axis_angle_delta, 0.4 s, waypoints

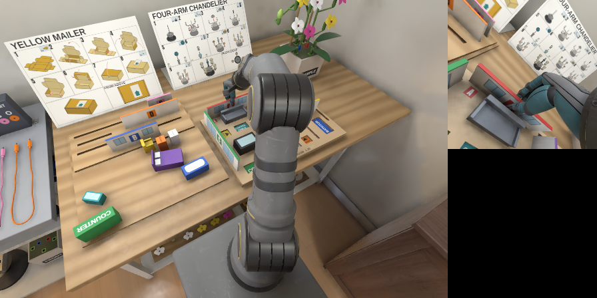R 545 -196 76, -2 0 -100, 100 -5 -2, 5, tips 12 29 105, 17 46 106, 3 47 105. Base. Camera 5 123 613, 53 -28 -80, -48 -88 0

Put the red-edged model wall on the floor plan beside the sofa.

position: 0.0 0.0 0.1; rotation: 0.86 0.50 0.07 0.1; gripper: 0.8; thumb: 0.0 -0.3 0.0; index: 0.0 0.2 0.0; middle: 0.0 0.2 0.0
base: 0.0 0.0 0.0
